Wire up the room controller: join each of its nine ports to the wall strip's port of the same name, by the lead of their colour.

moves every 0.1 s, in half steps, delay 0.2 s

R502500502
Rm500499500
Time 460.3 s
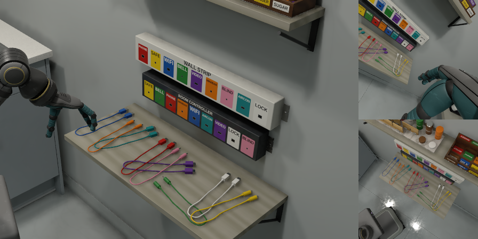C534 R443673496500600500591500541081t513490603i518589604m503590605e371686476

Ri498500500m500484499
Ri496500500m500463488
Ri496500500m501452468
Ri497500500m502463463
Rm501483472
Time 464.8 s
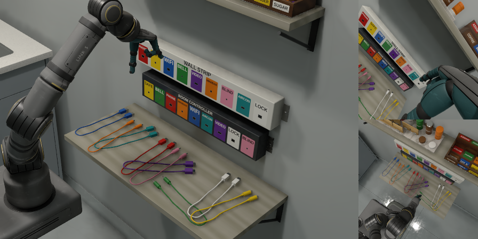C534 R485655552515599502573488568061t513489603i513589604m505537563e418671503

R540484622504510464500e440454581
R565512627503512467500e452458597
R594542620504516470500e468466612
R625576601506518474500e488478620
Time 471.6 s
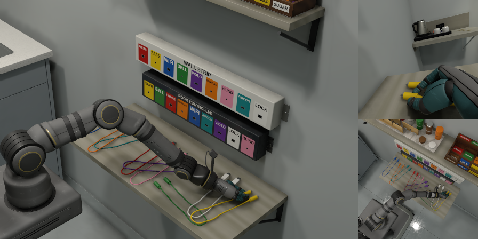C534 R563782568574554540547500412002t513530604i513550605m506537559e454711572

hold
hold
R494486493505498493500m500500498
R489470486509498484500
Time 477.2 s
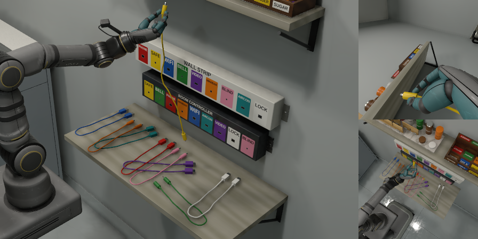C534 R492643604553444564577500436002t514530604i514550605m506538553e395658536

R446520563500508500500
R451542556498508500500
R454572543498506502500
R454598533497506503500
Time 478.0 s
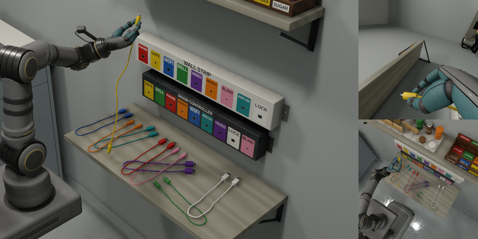C534 R471663622561448560570500429002t514530604i514550605m506538553e401658546

R425608502477500524500
R429606512472500529500
R442606525467500534500
R457608536464500539500
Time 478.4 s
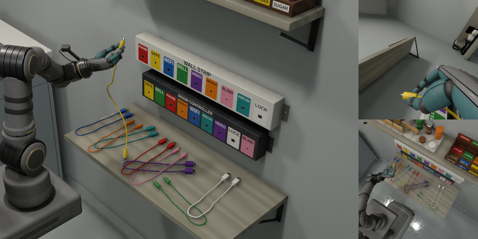C534 R458683623566462565570500429002t514530604i514550605m506538553e401658549

R476608548462500541500
R492608555462500541500
R507608558462500539500
R517610558462500539500
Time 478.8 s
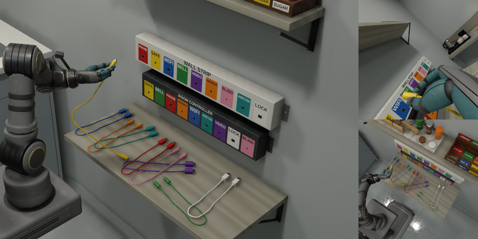C534 R450703630571493570570500429002t514530604i514550605m506538553e403660554

R525610558463500537500
R531604555469500534500
R525572538479498523500
hold
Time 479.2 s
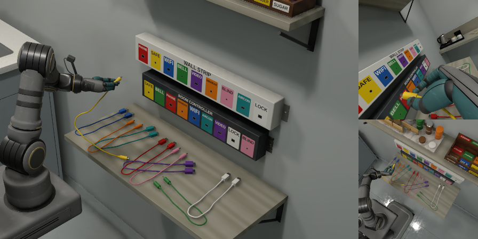C534 R453724640569525567570500428002t514530604i514550605m506538553e409665566

R505508503
hold
hold
hold
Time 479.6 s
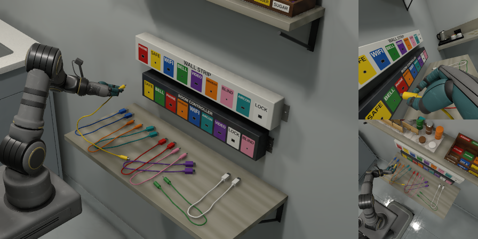C534 R455731644567535566570500429002t514530604i514550605m506538553e412668571

hold
R502498498
R503496497
hold
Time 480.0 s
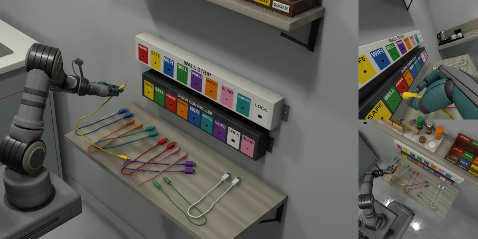C534 R455731644567535566570500429002t514530604i514550605m506538553e412668571

hold
R502500500
hold
hold
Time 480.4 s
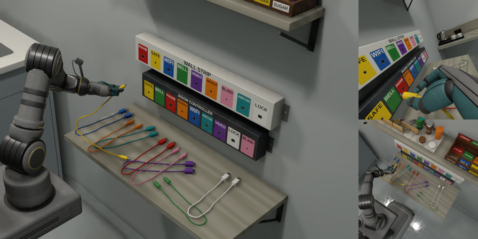C534 R455731644567535566570500429002t514530604i514550605m506538553e412668571

R520534524492500510500
R540568549484500518500
R556586567482500518500
R561578570485500516500
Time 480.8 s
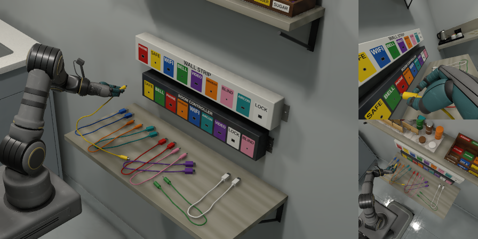C534 R457734646566538565570500429002t514530604i514550605m506538553e413669572

R554558560
R543540546
R525520527
R513508511500498500500
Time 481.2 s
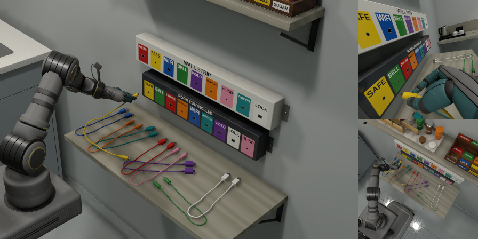C534 R466748657562549561570500428002t514530604i514550605m506538553e419680583

hold
hold
hold
R506498507497502505500t502511496i501489496
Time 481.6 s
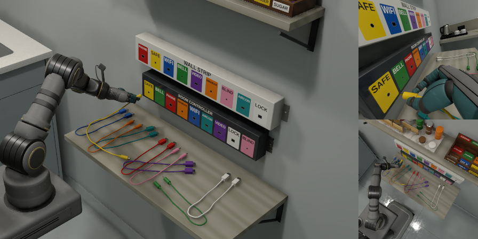C534 R469750660562549561570500429002t514530604i514550605m506538553e421684585

R511498514493506508500t502512496i501488496
R516498519490508510500t502513496
R516498519490508510500
R516498519490506510500i502487495
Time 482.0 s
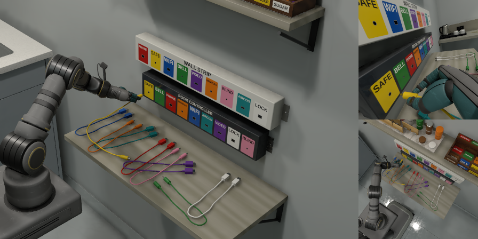C534 R470750661562553559569500427002t514530604i513550605m506538553e421685586

R516496519492506510500
R516498515493504508500
R513498511
R512498510
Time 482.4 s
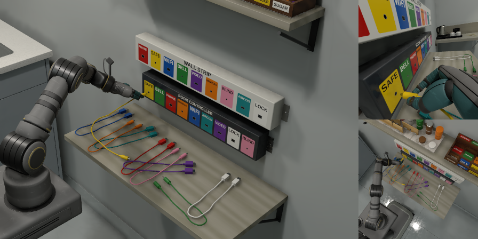C534 R472750665561560552566500424002t514530604i513550605m506538553e422689589

R512498510
R510500506
hold
hold
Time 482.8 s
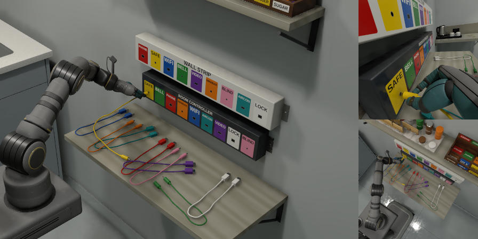C534 R474750667560561551565500424002t514530604i513550605m506538553e423691590

hold
R509500504
R512500508502502500500t501519492i503482492
R514500509t502520492i504481492
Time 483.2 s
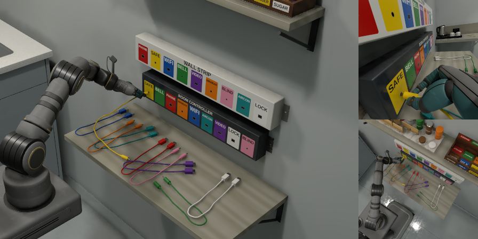C534 R474750667560561552565500424002t514530604i513550605m506538553e423692590

R517502513502502502500
R520502514t504520492
R520502514502502502500
R515502511t506519492
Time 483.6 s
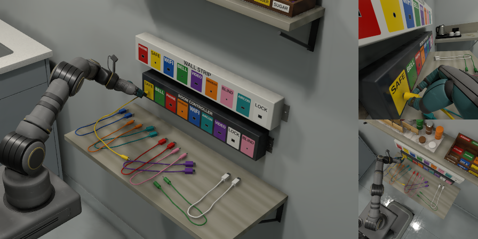C534 R475749668560561551564501423001t511530604i513549605m506538553e423693591

Ri504481491
Rt503516493i503484492
Rt502513495i503486494
Rt501507497i502492497
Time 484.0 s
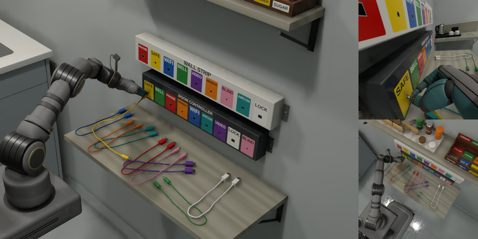C534 R477749669561561551564501423000t513536602i514546604m506538553e423695592

Rt500501500i498498500m500499502
Rt500499500i497500500m500499503
R502504500t500498500i498501500m500499503
R497502497t500494501i499504500m500499504
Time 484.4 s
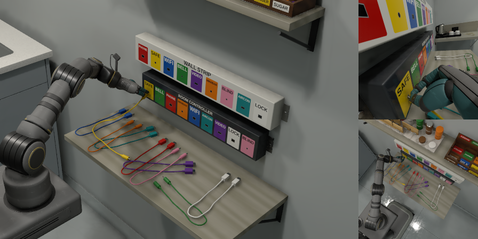C534 R477749669561560551564501423000t513536603i515545604m506537554e423695592

R497498497t499489502i498509501m500500506
Rt499488502i498510502
R497500495505500493500i499507501m499500504
R493504489515498482500
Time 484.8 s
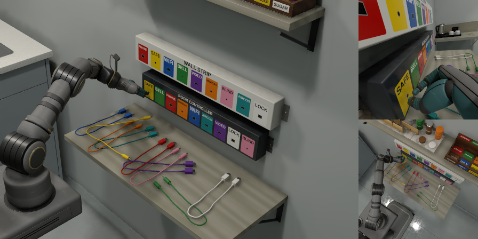C534 R476749669561561551564501423003t513529604i513551605m506536560e423694592

R491506486524496472500
R490508484528496467500
R491508486529496467500
R491510486529494467500
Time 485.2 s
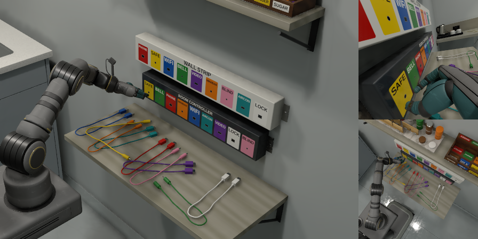C534 R475749668566548558565501424011t512522605i513556605m505536562e422692591

R491510488529494467500
R491510488530494469500
R491510488532496468500
R493508487532496468500
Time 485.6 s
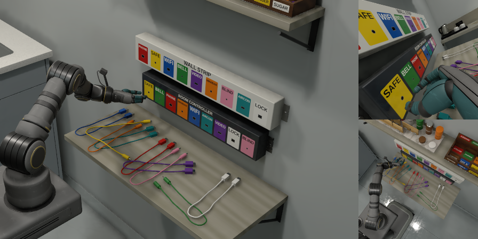C534 R474750666571523566568501427011t512522605i513556605m505536562e420693592

R493508489525496474500
hold
hold
hold
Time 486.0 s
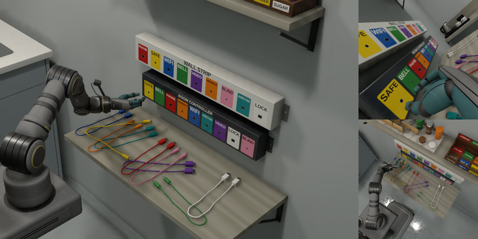C534 R472751664571498570570502429011t512522605i513556605m505536562e418698596

hold
R499498494t500498500i500503500
R498498492
R498498492
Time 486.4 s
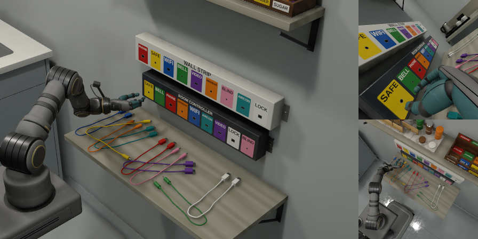C534 R472751664571497570570502429012t512522605i513556605m505536562e417699596

hold
hold
hold
hold
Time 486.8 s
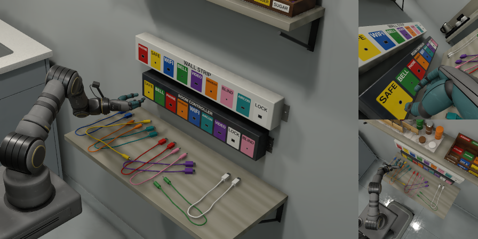C534 R472751663571497570570502429015t512520605i513559605m505536562e417698596

R500502498
R494508493
R489516488
R478526476
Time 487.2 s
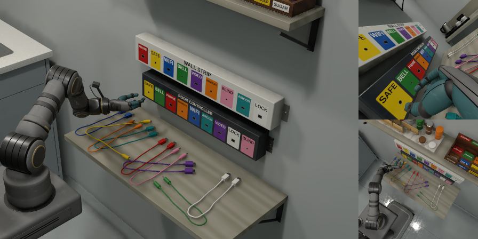C534 R471751663571497570570502429015t512520605i513559605m505536562e417698596

R465530465
R452530449
R442528441
R442524441
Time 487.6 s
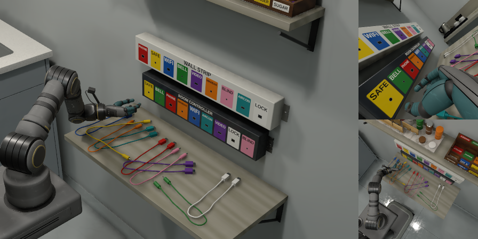C534 R467756659571497570570502429015t512520605i513559605m505536562e417698596

R445520447
R460512458
R471508470
R484504483
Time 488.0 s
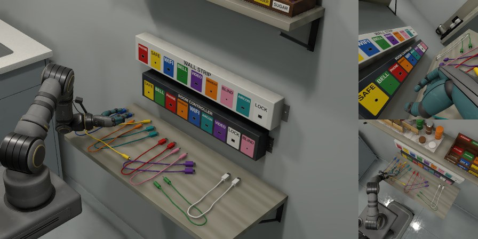C534 R456760649571497570570502429015t512520605i513559605m505536562e414697596

hold
hold
R502500498
hold
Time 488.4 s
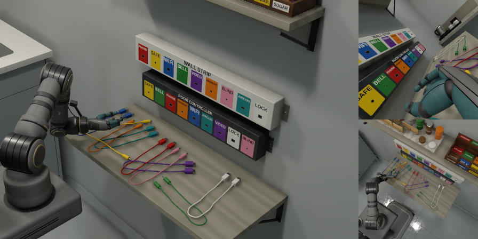C534 R453761646571497570570502429015t512520605i513559605m505536562e413696596

B500501500
B505508500
B515519500
B524531500
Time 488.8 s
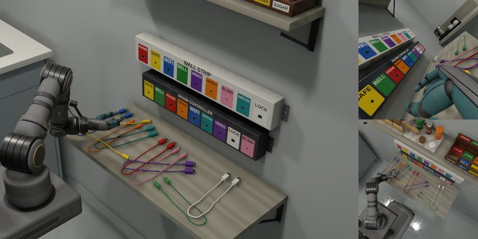C534 R453761646571497570570502429015t512520605i513559605m505536562e413696596

B529538500
B529540500
B526535500
B518524500
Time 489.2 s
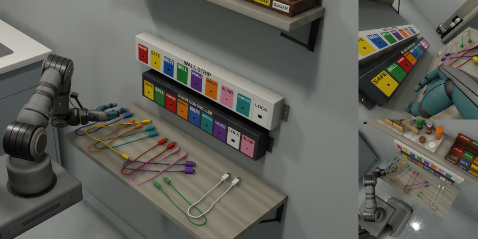C534 R451761663571497570570502429015t512520605i513559605m505536562e411696611

B509511500
R503496493502500500500
hold
hold
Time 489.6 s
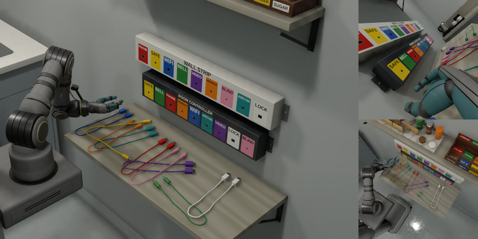C534 R450761674571497570570502429015t512520605i513559605m505536562e409696624

hold
hold
hold
R505502497497506505500t501501500i500498500
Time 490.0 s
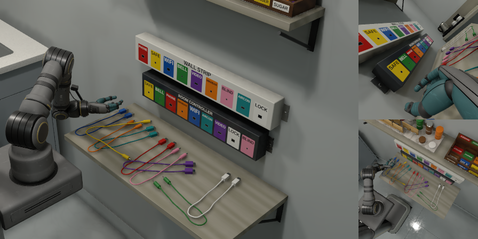C534 R450761674571496570570502429015t512520605i513559605m505536562e409696624

R509506494492512508500
R514512491487520515500t500501500
R518518488482528522500
R524522487478534530500
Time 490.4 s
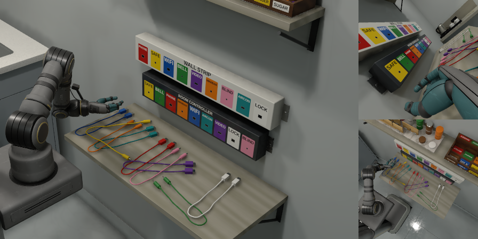C534 R451762673574501567567502426013t513521605i513557605m505536562e409696624

R528526486477540534500
R529528485478542538500
R531528485480542539500
R529526485484540538500
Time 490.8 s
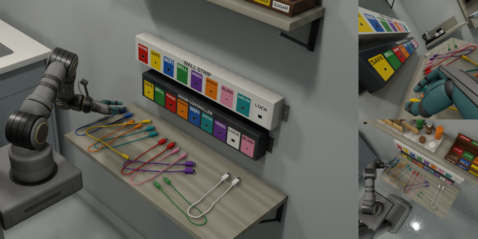C534 R455767670585522548549501413013t513521605i513557605m505536562e412697624

R528522486487536534500
R522518489492528526500
R517512492494520520500
R509506496497512513500
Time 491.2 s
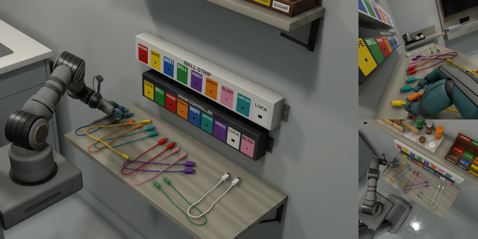C534 R460772667586545524527500404013t513521605i513557605m505536562e417701623

R505502497
hold
hold
hold
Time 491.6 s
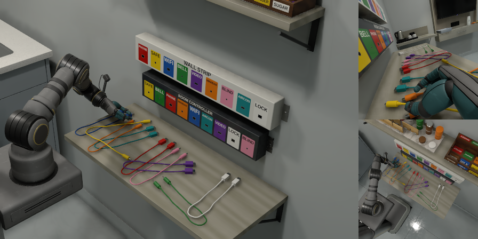C534 R461774666584552517519500402013t513521605i513557605m505536562e420703623

R513500501500494502500
R525502503499488504500
R546506504497482507500
R559510507498478509500
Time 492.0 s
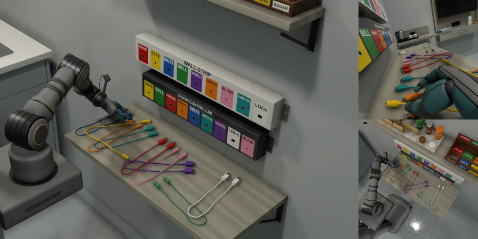C534 R462774667583552518521500402013t513521605i513557605m505536562e420703623

R563520508498478509500
R557530510497482507500
R540536505
R523532503
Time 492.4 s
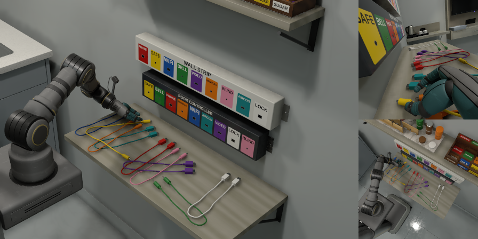C534 R472777668578557527533500406013t513521605i513557605m505536562e423701621

R508520500500498502500
hold
hold
Rt500503500i499497500
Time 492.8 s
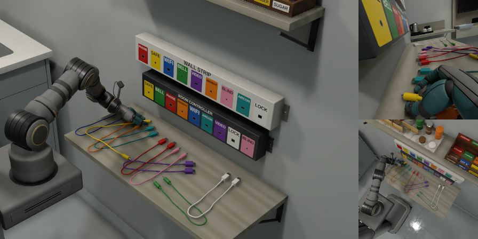C534 R476782669576558529536500407013t513521605i513557605m505536562e425705621

Rt500505500i500495500
Rt500505500i500495500
Rt500505500i500494500
Rt500505500i500495500
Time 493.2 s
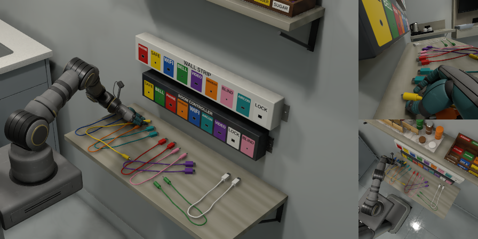C534 R476782669576558529536500407008t513524605i513554606m505536562e425705621

Rt500505500i500494500
Rt500502499i500497499
Rt500506498i501493498m501500499
Rt501510496i502490496m501500497
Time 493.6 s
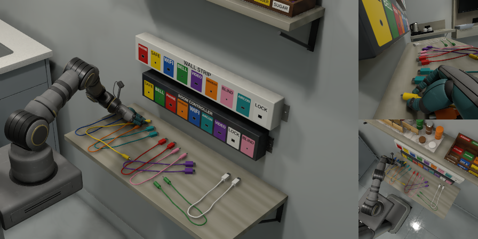C534 R476782669576558529536500407003t513528605i513550606m505536562e425705621

Rt501512496i502489496
Rt501512496i502488496m500500497
Rm500500497
hold
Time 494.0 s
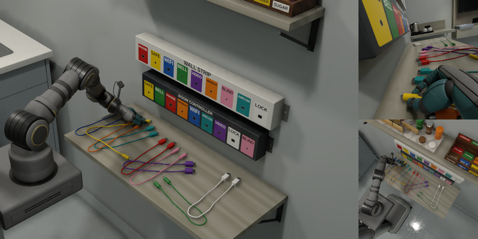C534 R476782669576558529536500407001t513529604i513549605m505536559e425705621

Rm500500497
hold
hold
Rm500500498
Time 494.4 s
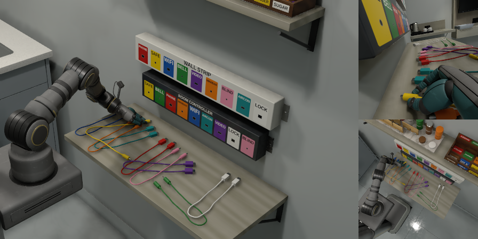C534 R476782669576558529536500407001t513529604i513549606m505536556e425705621

R502500500500500500500
hold
Rm500501499
hold
